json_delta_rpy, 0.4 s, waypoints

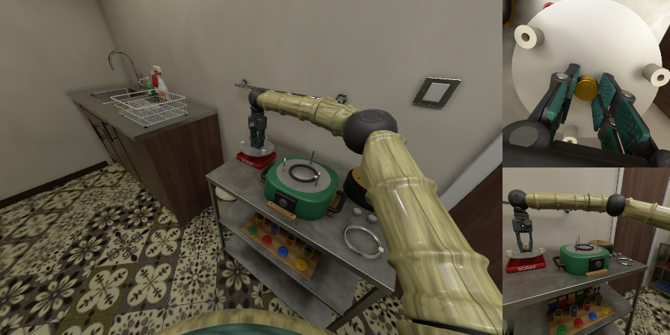R 930 92 96, -1 -1 -100, 50 86 -1, 28. Camera 137 12 530, 79 11 -60, 14 -99 0

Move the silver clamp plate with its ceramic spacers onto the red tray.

{"arm": {"position": {"x": 0.0, "y": 0.4, "z": -17.3}, "rotation": {"roll": 0.5, "pitch": -0.1, "yaw": 0.4}, "grip": 0.00}}
